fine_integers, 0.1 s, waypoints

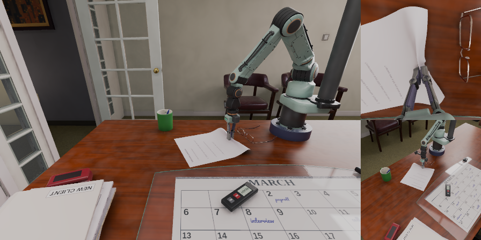R 302 90 29, -2 -1 -100, -94 -35 2, 1. Camera 482 758 397, 6 -92 -40, -100 -5 -2
30244,8973,2890,25615,-17839,-159,148

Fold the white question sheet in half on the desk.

30135,8671,8589,24557,-17261,-1462,28
